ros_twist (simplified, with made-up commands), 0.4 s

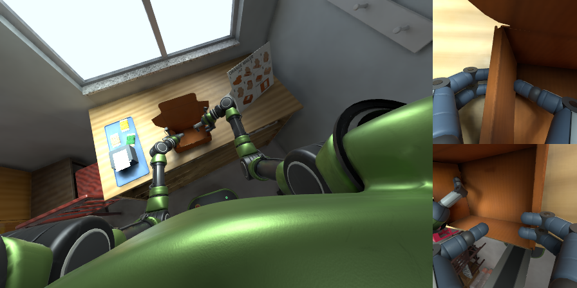R 536 -62 868, 1 44 -90, 13 -89 -43, 41, tips 0 -31 129, 12 29 130, -12 25 130. L 590 125 797, 66 6 -75, 12 -99 3, 23, tips 0 19 125, 12 -21 131, -12 -21 131. Base. Camera 87 -19 1646, 39 -12 -91, -29 -96 0

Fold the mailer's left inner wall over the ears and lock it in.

right_twist: {linear: {x: 0.000, y: 0.001, z: 0.000}, angular: {x: 0.00, y: 0.01, z: 0.00}}
right_gripper: {position: 0.054}
right_thumb: {thumb_x: 0.000, thumb_y: 0.000, thumb_z: 0.000}
right_index: {index_x: 0.000, index_y: 0.002, index_z: 0.002}
right_middle: {middle_x: 0.000, middle_y: 0.007, middle_z: 0.001}
left_twist: {linear: {x: -0.001, y: 0.000, z: 0.001}, angular: {x: -0.02, y: 0.00, z: -0.03}}
left_gripper: {position: 0.006}
left_thumb: {thumb_x: 0.000, thumb_y: 0.003, thumb_z: 0.003}
left_index: {index_x: 0.000, index_y: 0.002, index_z: -0.002}
left_middle: {middle_x: 0.000, middle_y: 0.003, middle_z: -0.002}
cmd_vel: {linear: {x: 0.000, y: 0.000}, angular: {z: 0.000}}
